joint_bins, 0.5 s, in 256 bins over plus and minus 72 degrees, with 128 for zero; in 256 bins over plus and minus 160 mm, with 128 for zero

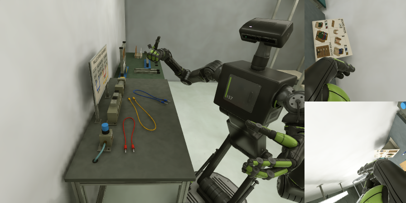R joints -24 55 63 120 -45 42 -65, 364 -403 1339, 38 55 75, 81 20 -55, 72, tips 15 -12 123, 15 105 124, 6 44 75, -10 40 66, -21 39 59. L joints 30 24 21 131 46 -78 103, 499 276 1261, 64 -76 13, -76 -60 25, 96, tips 15 12 123, 21 -106 124, 4 -106 125, -13 -107 122, -28 -104 102. Torso joints 452. Base. Camera 874 415 1540, -47 -73 -49, -85 52 4

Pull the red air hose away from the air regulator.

133 119 107 124 179 101 170 191 128 128 128 128 128 128 128 128 128 128 128 128 128 128 128 128 128 128 128 128 128 128 255 128 128 128 128 128 128 128 128 128 128 128 128 128 128 128 129 128 128 128
